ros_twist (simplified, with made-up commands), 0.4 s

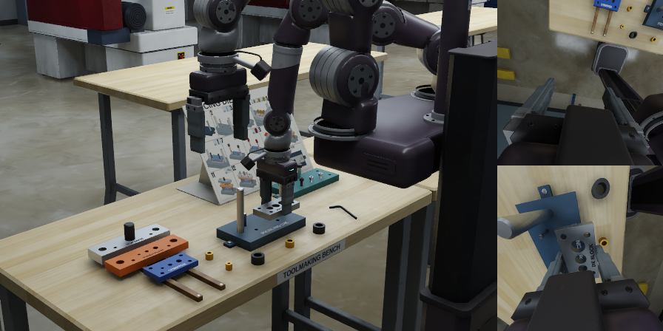R 347 55 86, 0 0 -100, -100 1 0, 58. L 144 439 390, 0 0 -100, 0 -100 0, 94. Base. Camera -681 1221 736, 66 -68 -33, -72 -69 0

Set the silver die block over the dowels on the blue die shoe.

right_twist: {linear: {x: 0.016, y: 0.001, z: -0.002}, angular: {x: 0.00, y: 0.00, z: 0.00}}
right_gripper: {position: 0.047}
left_twist: {linear: {x: 0.000, y: 0.000, z: 0.000}, angular: {x: 0.00, y: 0.00, z: 0.00}}
left_gripper: {position: 0.094}
cmd_vel: {linear: {x: 0.000, y: 0.000}, angular: {z: 0.000}}
